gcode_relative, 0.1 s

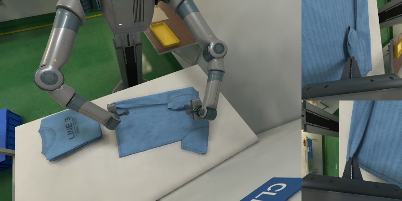R 427 -235 32, -70 3 -72, 71 -3 -70, 4. L 572 268 46, -59 2 -81, -81 3 59, 4. Base. Camera 904 -156 921, -45 19 -87, 31 95 5

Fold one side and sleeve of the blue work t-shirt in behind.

T1 G91 G1 X0.0 Y-0.1 Z-0.3 A0.0 B0.0 C0.0 S2.2
T2 G91 G1 X0.2 Y0.1 Z-1.7 A0.0 B0.0 C0.0 S0.3
